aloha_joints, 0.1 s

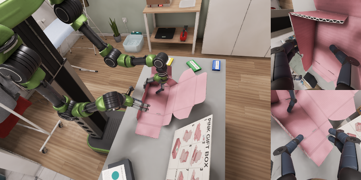R joints -1 -5 124 38 -107 38, 507 -112 1011, 68 25 -69, 65 -63 42, 68, tips 0 -43 145, 12 42 147, -12 42 147. L joints -12 23 80 10 -96 -163, 519 65 926, -58 -19 -79, 82 -8 -57, 78, tips 0 47 145, 12 -47 146, -12 -50 146. Torso joints 692. Base. Camera 709 -564 1769, -28 57 -78, 96 21 -19
[-0.206, 0.398, 1.399, 0.177, -1.674, -2.847, 0.62, 0.000, 0.047, 0.145, 0.012, -0.047, 0.146, -0.012, -0.050, 0.146, -0.025, -0.083, 2.171, 0.672, -1.868, 0.671, 0.54, 0.000, -0.043, 0.145, 0.012, 0.042, 0.147, -0.012, 0.042, 0.147, 0.692, 0.000, 0.000, 0.000]

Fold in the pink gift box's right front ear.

[-0.206, 0.412, 1.352, 0.178, -1.668, -2.848, 0.65, 0.000, 0.061, 0.145, 0.012, -0.043, 0.147, -0.012, -0.035, 0.146, 0.022, -0.187, 2.251, 0.565, -1.875, 0.285, 0.55, 0.000, -0.043, 0.145, 0.012, 0.042, 0.147, -0.012, 0.043, 0.147, 0.691, 0.000, 0.000, 0.000]
